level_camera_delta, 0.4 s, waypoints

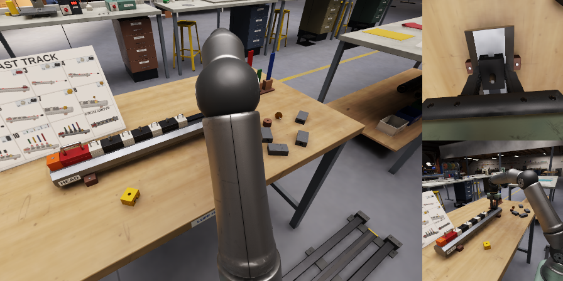R 31 403 650, 1 100 0, 51 0 -86, 38. Base. Head -30 41. Camera 1331, 0 66 76, 100 0 0

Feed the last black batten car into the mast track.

R445500467500500500490
